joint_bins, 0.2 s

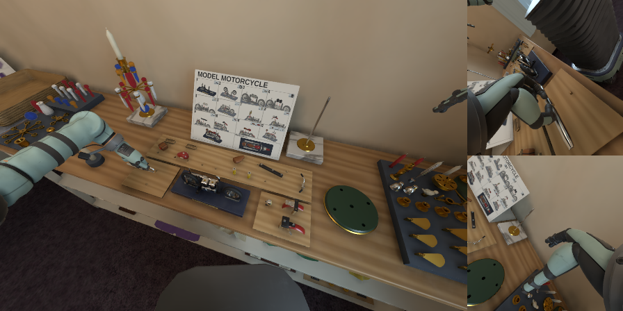R joints -18 90 56 114 124 -101 52, 377 -456 1149, 0 0 -100, 100 0 0, 81, tips 13 -10 103, 18 89 104, 3 90 105. L joints 53 60 -48 68 143 -100 -73, 503 319 847, 8 -3 -100, 37 93 0, 6, tips 14 -25 90, 15 -51 92, 5 -37 54. Torso joints 244. Base. Head -2 44. Camera 139 -3 1363, 62 -2 -78, -3 -100 0

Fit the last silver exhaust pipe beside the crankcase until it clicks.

128 128 128 128 128 128 128 255 128 128 128 128 128 128 128 128 128 130 137 129 151 130 131 145 0 128 128 128 128 128 128 128 128 128 128 128 128 128 128 128
